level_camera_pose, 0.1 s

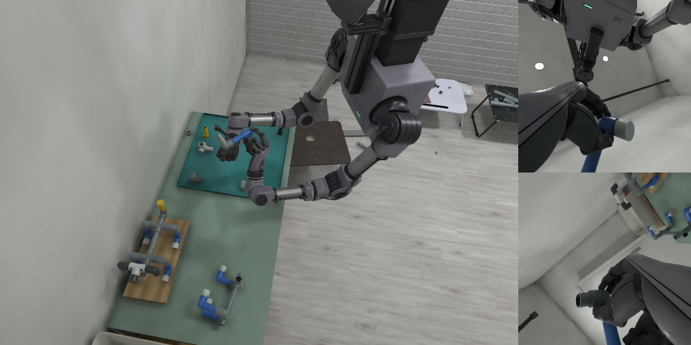R -98 989 813, 11 -90 -43, -32 38 -87, 27, tips 15 24 124, 22 65 125, 5 67 125, -12 43 55, -28 40 51. L -5 976 861, -53 -49 69, -70 71 -4, 27, tips 11 -26 123, 22 -66 126, 5 -69 127, -12 -43 56, -28 -40 51. Base. Camera 1428, 2 82 57, 100 -3 0
R476747453511410457468538413027t500500500i500500500m500500500r500500500l500500500 L499744465447451569430571496027t500500500i500500500m500500500r500500500l500500500 B500500500

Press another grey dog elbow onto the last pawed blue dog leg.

R476747453511410457468538413013t502520495i499490497m500491497 L496744464446451568431572497012t503482495i500507498m500511497
